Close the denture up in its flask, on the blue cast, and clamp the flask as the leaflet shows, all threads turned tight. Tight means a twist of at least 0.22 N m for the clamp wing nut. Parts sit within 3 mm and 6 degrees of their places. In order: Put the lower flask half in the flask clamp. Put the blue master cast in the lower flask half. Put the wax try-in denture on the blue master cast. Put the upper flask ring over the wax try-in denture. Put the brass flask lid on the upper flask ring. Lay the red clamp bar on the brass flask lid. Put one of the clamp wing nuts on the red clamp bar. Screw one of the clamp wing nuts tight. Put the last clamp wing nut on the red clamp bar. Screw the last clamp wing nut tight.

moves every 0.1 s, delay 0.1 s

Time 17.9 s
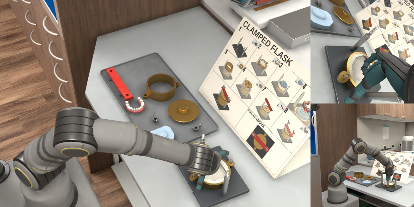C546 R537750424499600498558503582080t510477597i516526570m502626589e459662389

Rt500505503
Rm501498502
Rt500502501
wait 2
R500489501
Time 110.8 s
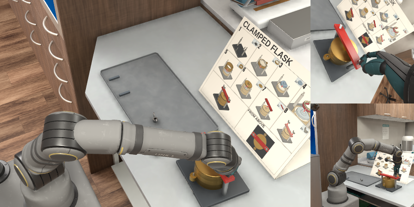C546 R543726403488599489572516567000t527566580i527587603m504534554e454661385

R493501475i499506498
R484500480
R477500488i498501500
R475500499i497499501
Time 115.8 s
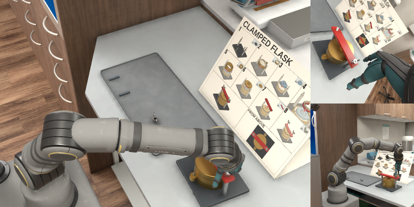C546 R543721401489599489572516567052t515497606i514589604m505535560e454661385

hold
hold
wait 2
R501500504501498500500t500507502i500498501
R503500508502496499500t500512501i500492501
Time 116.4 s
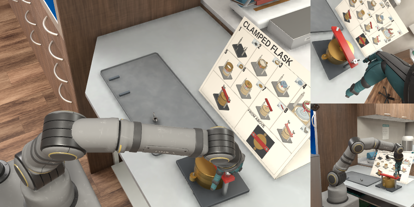C546 R543721401489599489572516567060t513489603i513587605m505537562e454661385

R504499512503494498500t500516501i500488501
R505499514504492496500i500488500
R505500515505491496500t500510500i500490500
R505502515506489495500t500512500i500490500
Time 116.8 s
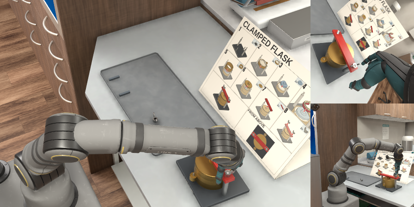C546 R545720405492599492568512572038t513505605i513574606m505537562e455662385

R505506515506489495500t500512500i500489500e505509487
R504509513506489495500t500501500i500499500
R503512510505491496500t500511498i501490498m500500499
R501514506504493497500t500499500i500497500m500499500
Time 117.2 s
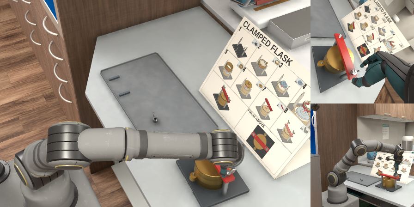C546 R546722410498600497560504580024t513514605i513566606m505537562e457664381

R501514503t500503500i500495500
R500513501t500510498i500489498
R500510500t502526492i503475491m500500498
R500508500t499500500i500501500m500501500
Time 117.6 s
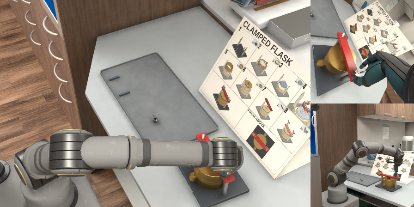C546 R546727411500600500556500583012t513521604i513556605m505536562e458666379

Rt499492502
R500504500t499485503i498515503
Rt500489502m500500501
Rt500497500i499502500
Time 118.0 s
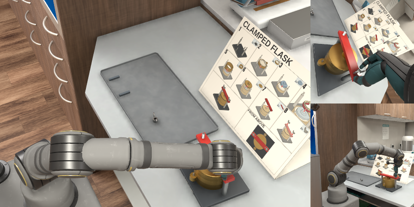C546 R546728411500600500556500583017t512519604i513560605m505537562e458667378

Ri500499500
Rt500502500
Rt500506500i500495500
hold
Ri500495500
Rt501504499i501496499
